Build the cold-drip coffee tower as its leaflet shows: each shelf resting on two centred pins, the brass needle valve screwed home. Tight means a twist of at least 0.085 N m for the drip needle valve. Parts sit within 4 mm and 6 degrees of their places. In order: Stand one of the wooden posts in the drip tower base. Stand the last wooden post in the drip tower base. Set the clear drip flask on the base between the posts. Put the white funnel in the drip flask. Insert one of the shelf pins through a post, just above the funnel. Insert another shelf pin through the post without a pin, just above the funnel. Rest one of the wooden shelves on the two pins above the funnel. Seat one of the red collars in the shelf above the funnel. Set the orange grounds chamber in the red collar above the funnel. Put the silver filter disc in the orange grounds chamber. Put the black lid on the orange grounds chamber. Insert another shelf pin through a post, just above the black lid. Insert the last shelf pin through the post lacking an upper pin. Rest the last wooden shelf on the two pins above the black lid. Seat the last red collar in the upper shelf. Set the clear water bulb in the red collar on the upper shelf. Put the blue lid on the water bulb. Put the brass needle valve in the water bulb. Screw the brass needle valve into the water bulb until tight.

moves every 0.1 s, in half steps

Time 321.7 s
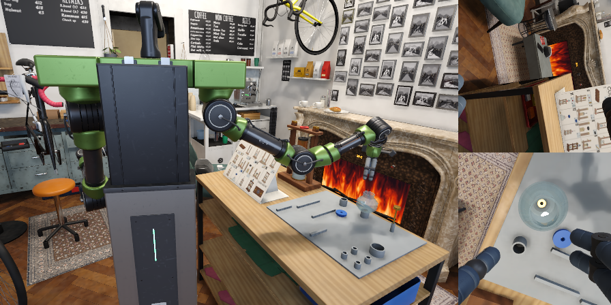C518 R659610528500600500449500414066t500458645i512541646m488541647e570583503 L364616605562540568555416499126t500575645i512426647m488426647e365627496

R512570454
R504544477
hold
R499504496
hold
hold
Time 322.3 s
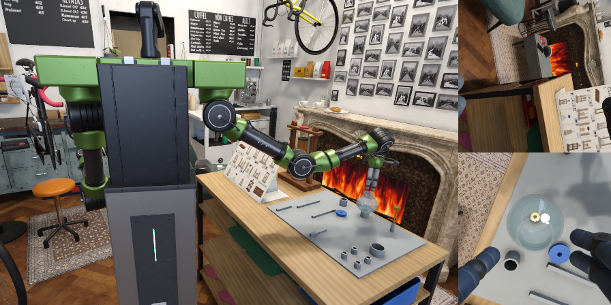C518 R660617524500600500449500414066t500458645i512541646m488541647e568586500 L364616605562540568555416500126t500575645i512426647m488426647e365627496

R499516498
R499536498498500501500
R497548499
R497548499t500504500i500496500m500496500
R497544499t500505500i500495500m500495500
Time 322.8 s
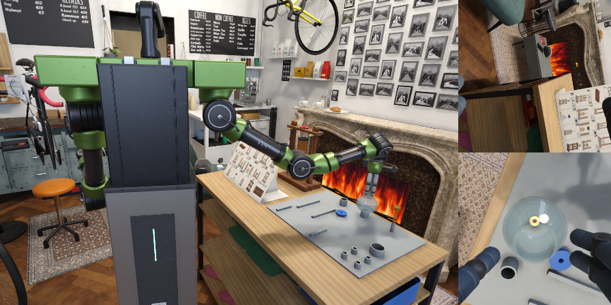C518 R660625524500600499449499414065t500458645i512541646m488541647e567587500 L364616605562540568555416500126t500575645i512426647m488426647e365627496

R499538496t500505500i500495500m500495500
R499524496t500505500i500495500m500495500
Rt500505500i500495500m500495500
R497502499t500505500i500495500m500495500
Rt500505500i500495500m500495500
